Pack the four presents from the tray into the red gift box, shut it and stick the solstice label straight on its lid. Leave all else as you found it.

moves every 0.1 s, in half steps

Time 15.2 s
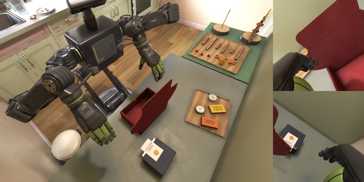C554 R462620297500600501572500431096t515488623i521606624m504606625r487607622l472604602e382616313 L508629370500600501427499569096t515512623i521394624m504394625r487393622l472396602e540592444

R499498502 L499498502
hold
Li501500500r500511501l500502501
R501496504 L501498504i502500500m501500500r500542494l502524507
Li502500500m502500500r502563467l506554496
Lr503549448l507560468
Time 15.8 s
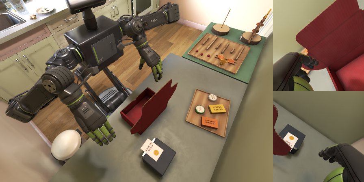C554 R462620297500600501572500431096t515488623i521606624m504606625r487607622l472604602e382616313 L508629370500600501427499569096t515512623i523395624m505394625r487425619l473413608e540592444

Ll504536455
Ll501509466
Ll500499488
Lr500499495l501500495
Ll501499497 B500501497
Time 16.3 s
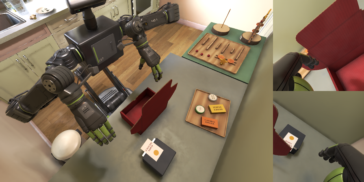C554 R462620297500600501572500431096t515488623i521606624m504606625r487607622l472604602e382616313 L508629370500600501427499569096t515512623i523394624m506394625r490461569l479462563e540592444

Ll500499497 B499503487
B498507475
B497511462
B497513452
B496516442
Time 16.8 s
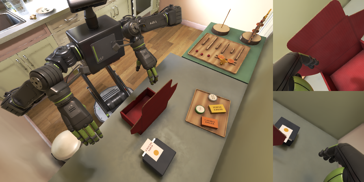C554 R448620298500600501564500424096t515488623i521606624m504606625r487607622l472604602e371616322 L502629366500600501435499576096t515512623i523394624m506394625r490460566l478461560e543592436

B495518435
B495519429
B496520426
B496521424
B495521425
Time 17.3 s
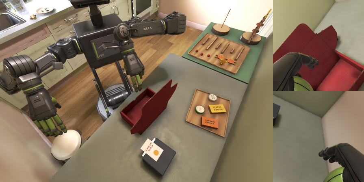C554 R416620306501600501542500409096t515488623i521606624m504606625r487607622l472604602e348616351 L486629357500600501458499591096t515512623i523394624m506394625r490460566l478461560e544592414

B495520428
B496518433
B496516441
B496514449
B497511460
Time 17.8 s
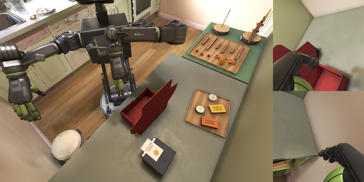C554 R392620320501600501520500402096t515488623i521606624m504606625r487607622l472604602e335616381 L472629353500600501479499598096t515512623i523394624m506394625r490460566l478461560e540592395

B498508471
B499504484
hold
hold
hold
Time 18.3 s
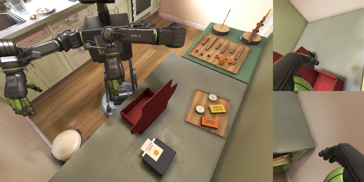C554 R384620325501600500513500401096t515488623i521606624m504606625r487607622l472604602e333616388 L467630353500600501487499599096t515512623i523394624m506394625r490460566l478461560e538592390

hold
hold
L535494515500496500500t500491501i500512501m500509500
L568490524500490500500t500488501i500515501m500512500
L589488531500486500500t500486501i500513500m500512500
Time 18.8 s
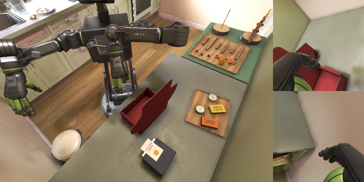C554 R384620325501600500513500401096t515488623i521606624m504606625r487607622l472604602e333616388 L471629354500600501484499599090t515507624i523403626m506399625r490460566l478461560e544592394

L598486535500486500500t500493500i501504500m500510500
L600486535500486500500t500495500i501503500m500505500
L600486535500486500500t500498500i500501500m501500500e569512569
L598486535500486500500t500492500i500505500m500502500r500500499l500500499e564510576
L601488533500484500500t500499500i500501500m500501500r499500500l501500500
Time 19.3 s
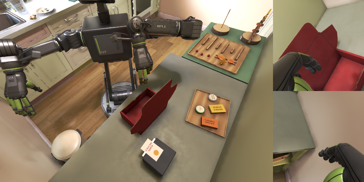C554 R385620325501600500513500401096t515488623i521606624m504606625r487607622l472604602e332616388 L500625364500600500470500595068t515494624i524413625m506410625r490460566l478461559e564596412

L602490530501484498500t500493500i500504500m500505500r500500499l501500499
L603494526501486498500t500502500i500498500m500501500r500500501l500501500
L605496522500484500500i500498500
L606500518500484500500l500500501
L604512507501484498500
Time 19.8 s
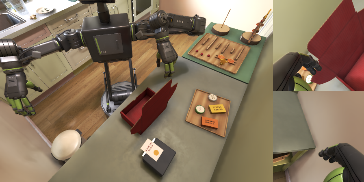C554 R385620325501600500513500401096t515488623i521606624m504606625r487607622l472604602e333616388 L528624370500600500456500590066t515494624i524412625m506412625r490460566l478461559e576605433

L601526495501484498500
L593542482500484500500
L587554471500486500500
L582560467501486498500
L576560465499486497500
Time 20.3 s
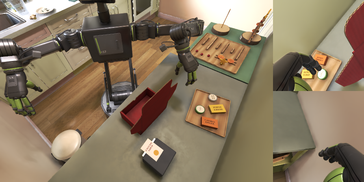C554 R385620325501600500513500401096t515488623i521606624m504606625r487607622l472604602e333616388 L554637365499600501444499583066t515494624i524412625m506412625r490460566l479461560e580614445

L571564466498486499500
L570566463498486499500
L568566463499488497500
L565566459499488497500e498506489
L563566459498486499500e498502482
